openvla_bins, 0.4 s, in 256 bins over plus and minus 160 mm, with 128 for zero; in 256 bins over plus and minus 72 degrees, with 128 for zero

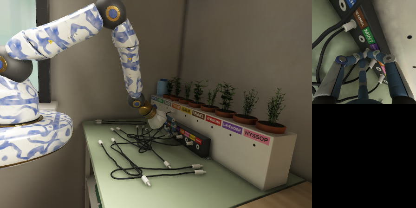R 72 136 859, 61 61 50, 73 -20 -65, 10, tips 0 -10 147, 15 9 147, -11 1 146. Base. Camera 321, 8 -98 -17

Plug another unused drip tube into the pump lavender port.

128 128 128 128 128 128 16 128 141 118 128 128 128 128 128 128 128 128 128
